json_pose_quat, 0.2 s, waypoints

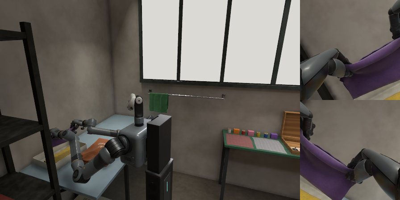R 792 20 1036, 65 22 -73, 73 9 68, 4, tips 15 34 124, 24 53 126, 6 55 126, -13 47 120. L 770 204 1040, 69 2 -72, -72 -8 -69, 8, tips 12 -44 124, 24 -59 127, 6 -78 124, -14 -59 121. Base. Camera -556 883 1680, 49 -83 -26, -86 -50 -1
{"right": {"position": [0.792, 0.020, 1.036], "rotation": [0.192, 0.597, 0.713, 0.314], "gripper": 0.004, "thumb": [0.015, 0.034, 0.124], "index": [0.024, 0.053, 0.126], "middle": [0.006, 0.055, 0.126], "ring": [-0.013, 0.047, 0.120]}, "left": {"position": [0.770, 0.204, 1.040], "rotation": [0.257, -0.686, 0.626, -0.268], "gripper": 0.008, "thumb": [0.012, -0.044, 0.124], "index": [0.024, -0.059, 0.127], "middle": [0.006, -0.078, 0.124], "ring": [-0.014, -0.059, 0.121]}, "base": [0.000, 0.000, 0.000]}

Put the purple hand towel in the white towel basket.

{"right": {"position": [0.800, 0.025, 1.033], "rotation": [0.190, 0.598, 0.714, 0.311], "gripper": 0.000, "thumb": [0.020, 0.060, 0.115], "index": [0.023, 0.038, 0.119], "middle": [0.006, 0.046, 0.122], "ring": [-0.013, 0.046, 0.120]}, "left": {"position": [0.779, 0.208, 1.036], "rotation": [0.254, -0.687, 0.627, -0.266], "gripper": 0.000, "thumb": [0.019, -0.068, 0.115], "index": [0.023, -0.036, 0.119], "ring": [-0.014, -0.059, 0.120]}}
